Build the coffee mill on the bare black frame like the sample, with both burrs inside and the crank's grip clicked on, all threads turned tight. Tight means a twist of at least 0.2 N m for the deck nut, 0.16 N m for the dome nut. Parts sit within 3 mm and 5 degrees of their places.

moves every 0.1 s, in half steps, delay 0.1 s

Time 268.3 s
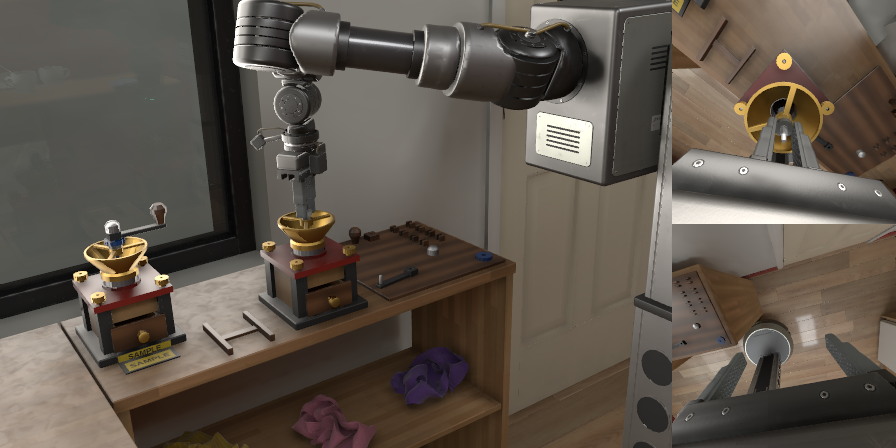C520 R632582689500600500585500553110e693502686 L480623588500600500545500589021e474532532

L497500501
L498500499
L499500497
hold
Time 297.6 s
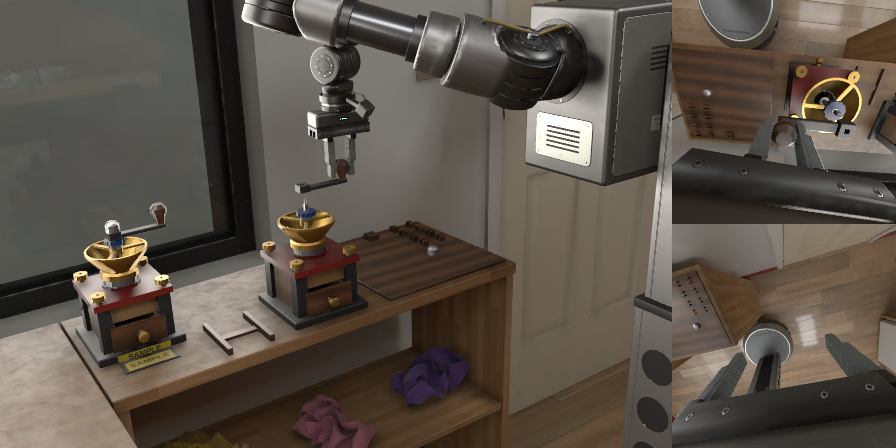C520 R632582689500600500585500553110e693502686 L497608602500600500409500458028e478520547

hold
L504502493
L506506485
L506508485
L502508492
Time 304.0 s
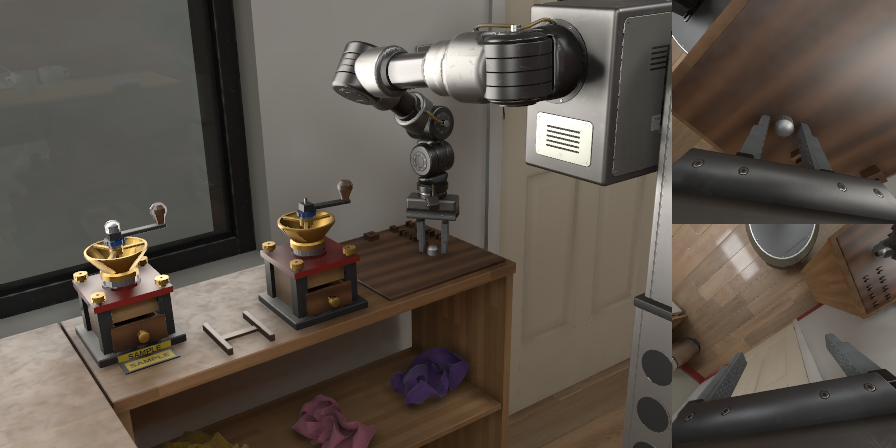C520 R632582690500600500402500480110e692495681 L547668642500600500405500533040e510560611

hold
L500500500500500500460
hold
hold
hold
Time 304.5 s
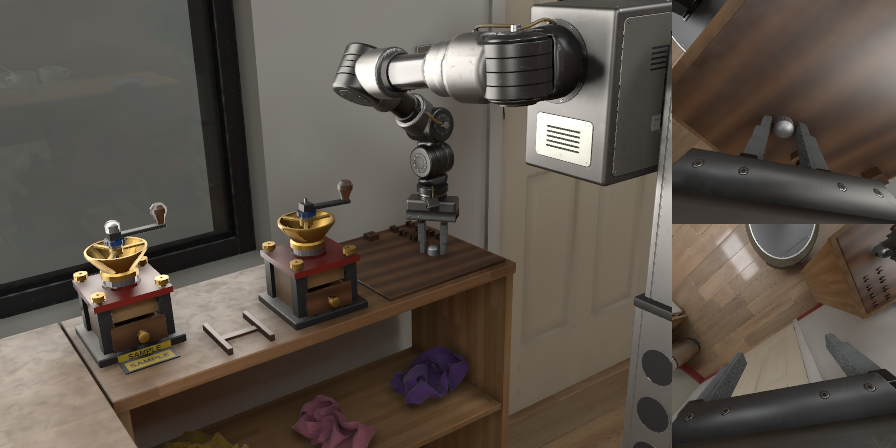C520 R632582689500600500402500480110e692495681 L547669642500600500405500533028e510561611

hold
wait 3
L499482497e499482502
L496462495500498500500e492466498
L482436486500492500500e474446484
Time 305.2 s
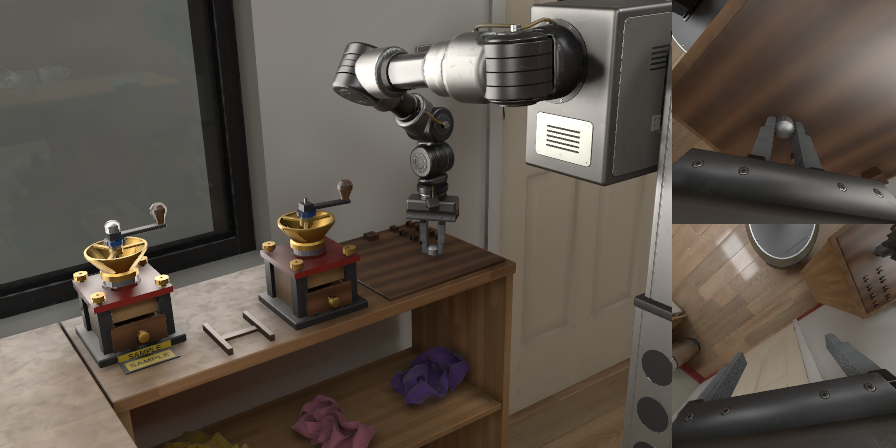C520 R632582690500600500402500480110e692495681 L547667642500600500406500533024e510560611

L467420473500486500500
L450414462500482500500
R497500496502498501460 L442418456498480499500
R488502489505494503460 L438420454498478499500
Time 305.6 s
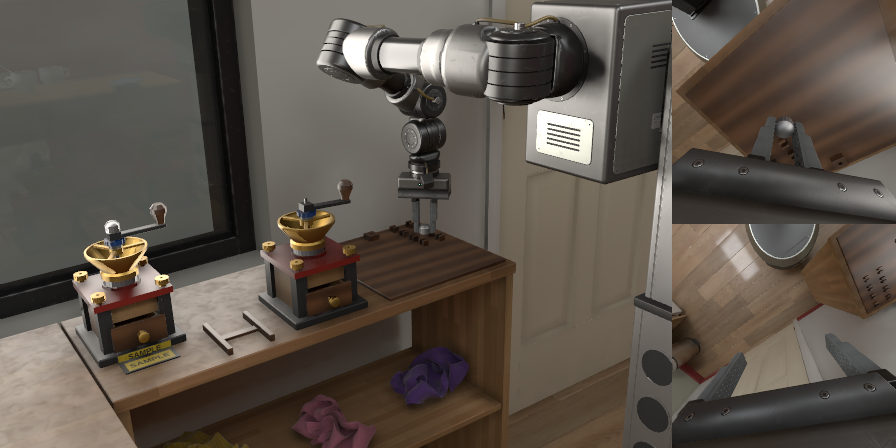C520 R632582690500600500402500480110e692494682 L540652637500600500403500524024e502547605

R473506479510488503460 L438418454500476500500e452434432
R451510461518476505460 L438420454500476500500
R428514444525466509470 L437418451498476499500
R417516434528462510500e415478485 L437420451498476499500
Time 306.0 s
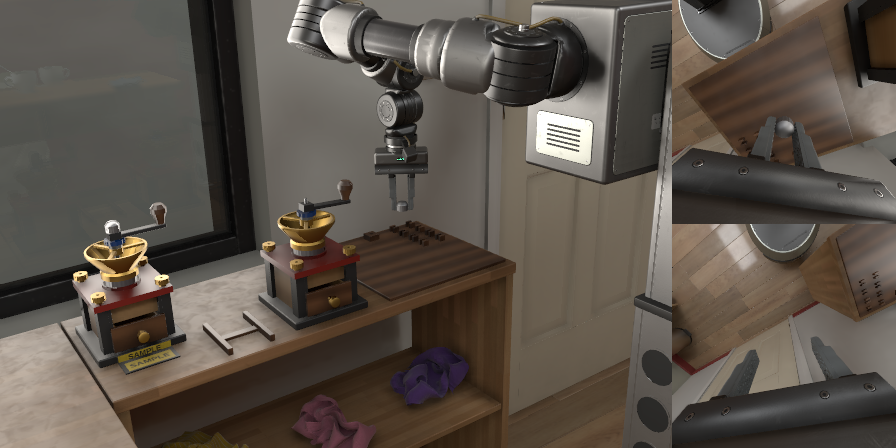C520 R627583685497600508405500470066e687493681 L527634628500600501400500507024e490534590

R412518431529460513500e403478478 L437420453500476500500
R412516431526460516500e399484476 L438420454499478502500
R414516432524460519500e398492476 L440420455497478501500
R414518432523460521500e395498472 L440420455498476499500
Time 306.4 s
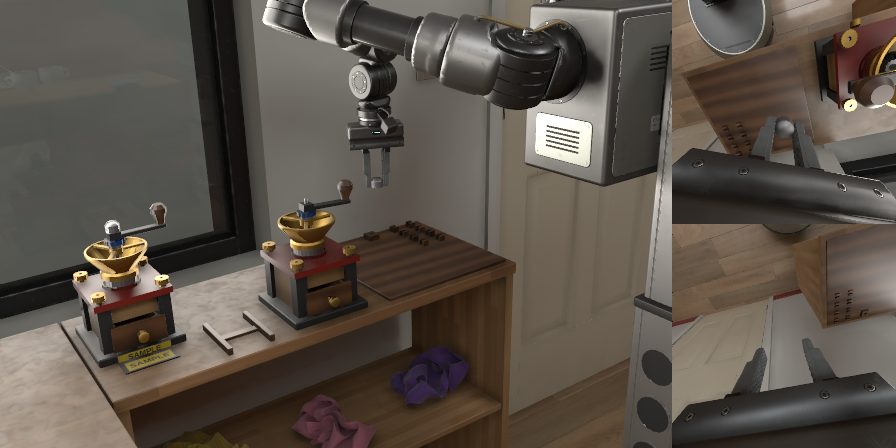C520 R608587671484595525417501444050e666489677 L514617617500600501401500490024e483523571

R412516431522460523500e393506466 L437426453500474500500
R409514427521460525500e394512465 L427450446499472502500
R409514427518460525500e397522464 L417474438499470502500
R408514427517458527500e403532465 L412500436500468500500
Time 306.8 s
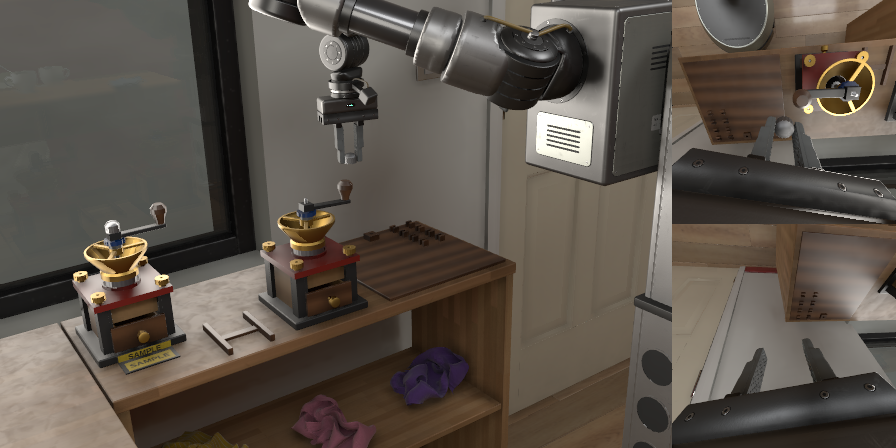C520 R589591656460586532437500422050e643490670 L500603607500600500404500471024e480516552

R409514427515460528500e410542469 L414518436500468500500
R412514427512460529500e423554480 L427532446499472502500
R411514424511458531500 L444536457499478502500
R411514424508458531500 L467536476497486501500
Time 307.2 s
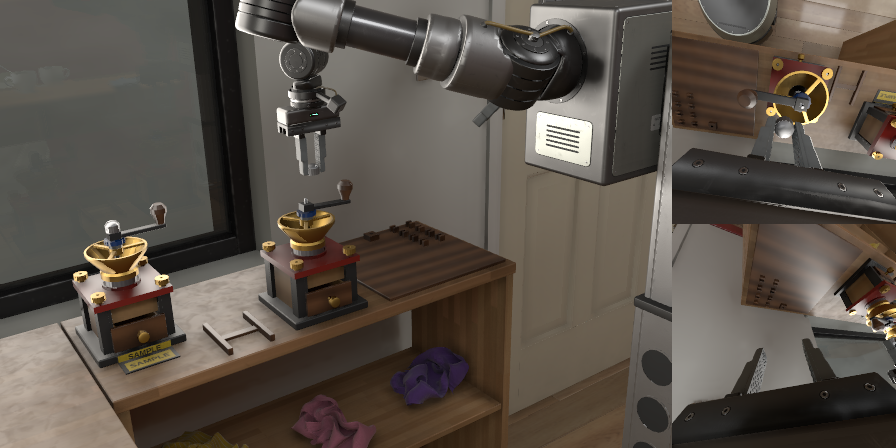C520 R570594640436572525463500407050e624498664 L482605594501600501413501450024e476522535

R415512426507460531500 L488526493
R427512437504466527500 L499514502
R438510447503472524500e523652573
R441510449501474523500e538672570 L503500499
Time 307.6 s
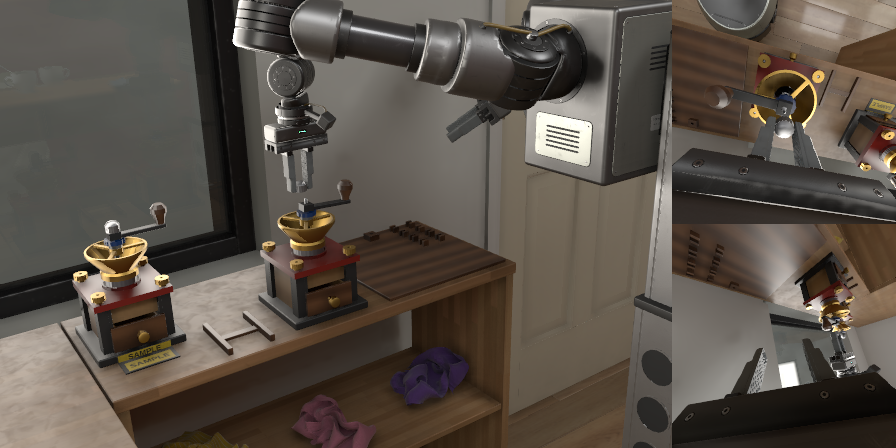C520 R552597623417556507491500400050e617521672 L477611591500600499417500445024e475526533

R436512450500476521500e537668551
R429514451499476520500e530658529
R418518454499476520500e516644499
R410524457498480517500e491612475
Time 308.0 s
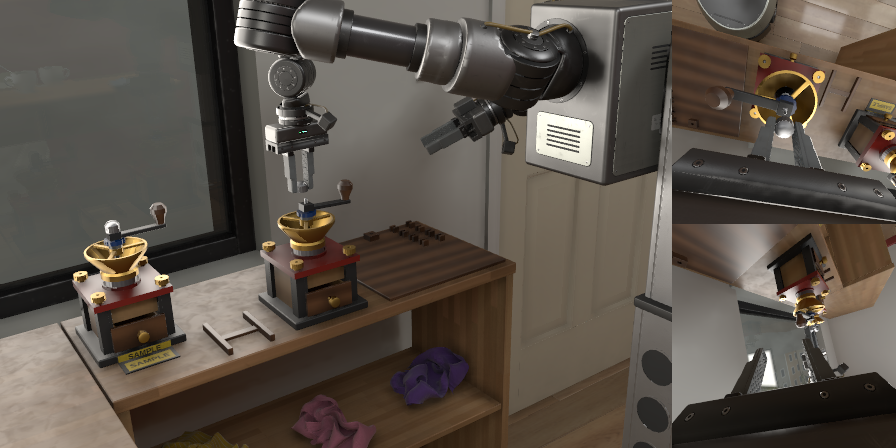C520 R538599612410543492509500400050e622553681 L478611590500600500416500445024e475526532

R409526463498486512500e472572463
R417528472498490508500e465542459
R436524484
R458516494501498503500
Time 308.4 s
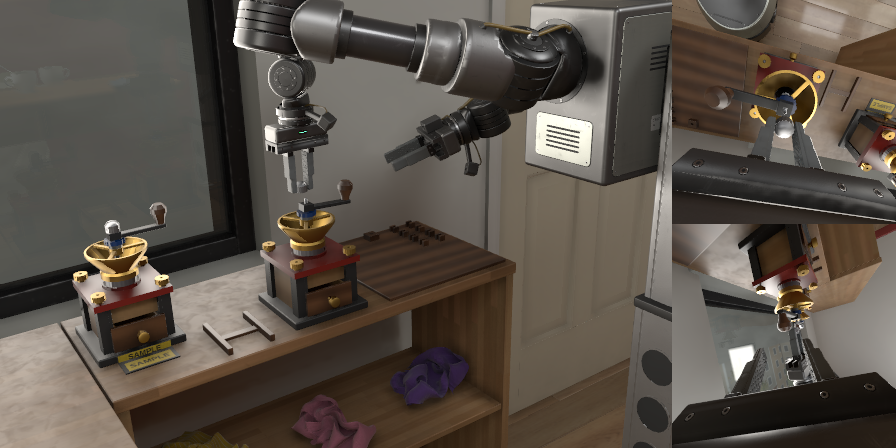C520 R519604604408535482520500402050e616570674 L478611590500600499416500445024e475526533

R479510500
hold
hold
hold
